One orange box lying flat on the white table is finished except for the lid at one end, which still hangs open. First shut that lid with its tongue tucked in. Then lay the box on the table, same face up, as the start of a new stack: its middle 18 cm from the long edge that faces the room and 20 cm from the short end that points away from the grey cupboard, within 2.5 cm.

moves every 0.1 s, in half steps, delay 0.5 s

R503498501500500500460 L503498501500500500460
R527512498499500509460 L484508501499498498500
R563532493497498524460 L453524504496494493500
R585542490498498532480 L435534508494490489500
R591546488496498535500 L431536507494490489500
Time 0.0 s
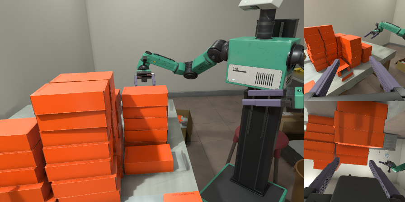C522 R488580503505524403600502506080e558576565 L570561405419517555556500583080e678581406

R593546488496496535500 L431534507495490491500
R593546488496494535500 L430534505495488491500
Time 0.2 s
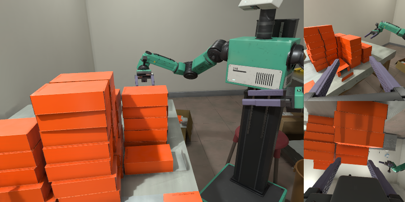C522 R488580503505524403600502506071e558576565 L570561405419517555556499583080e678581406

R589546484496494535500 L430536505494488489500
R585546477496496535500 L431536507494488489500
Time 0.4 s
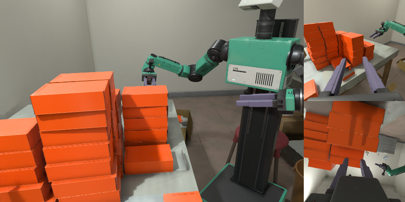C522 R494583503504523403599511506031e566581565 L565564405418520554555499584044e675581405

R580544466496496535500 L431536507494488489500
R576542455496494535500 L431536507494488489500
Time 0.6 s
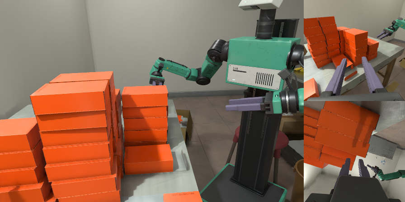C522 R507590501500521402596527506021e577586563 L555569406417526550551498586040e670580402

R568540443496494535500 L430534505494488489500
R560536431496496535500 L430534505494488489500
